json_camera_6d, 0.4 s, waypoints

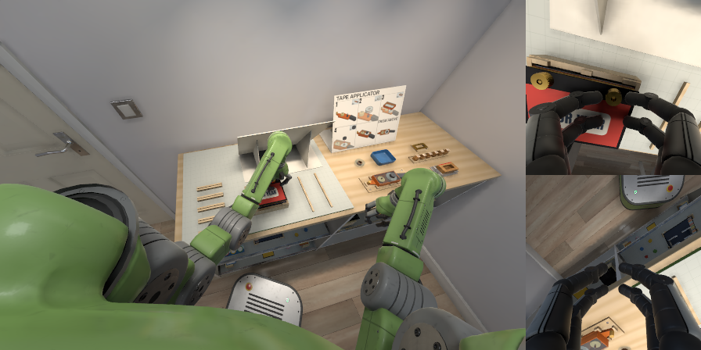R 436 171 682, 0 58 81, -94 -28 20, 15, tips 19 -15 146, 18 16 147, -18 15 147, -18 -16 146. L 55 43 794, 0 58 81, 90 -36 25, 28, tips 18 22 131, 18 -22 131, -18 -21 131, -18 21 131. Base. Head 16 54. Camera 748, 0 -58 -81
{"right": {"position": [0.436, 0.171, 0.682], "rotation": [-0.339, 0.764, -0.549, -0.941, -0.277, 0.196], "gripper": 0.015, "thumb": [0.019, -0.015, 0.146], "index": [0.018, 0.016, 0.147], "middle": [-0.018, 0.015, 0.147], "ring": [-0.018, -0.016, 0.146]}, "left": {"position": [0.055, 0.043, 0.794], "rotation": [-0.437, -0.732, 0.523, 0.899, -0.356, 0.253], "gripper": 0.028, "thumb": [0.018, 0.022, 0.131], "index": [0.018, -0.022, 0.131], "middle": [-0.018, -0.021, 0.131], "ring": [-0.018, 0.021, 0.131]}, "base": [0.000, 0.000, 0.000], "head": [0.285, 0.950]}

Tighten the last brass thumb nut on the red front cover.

{"right": {"position": [0.435, 0.171, 0.682], "rotation": [-0.339, 0.764, -0.549, -0.941, -0.276, 0.197], "gripper": 0.015, "thumb": [0.019, -0.015, 0.146], "index": [0.018, 0.015, 0.146], "middle": [-0.018, 0.015, 0.146], "ring": [-0.018, -0.016, 0.146]}, "left": {"position": [0.064, 0.032, 0.796], "rotation": [-0.928, -0.303, 0.217, 0.372, -0.754, 0.541], "gripper": 0.028, "thumb": [0.018, 0.022, 0.131], "index": [0.018, -0.022, 0.131], "middle": [-0.018, -0.021, 0.131], "ring": [-0.018, 0.021, 0.131]}, "base": [0.000, 0.000, 0.000], "head": [0.284, 0.950]}
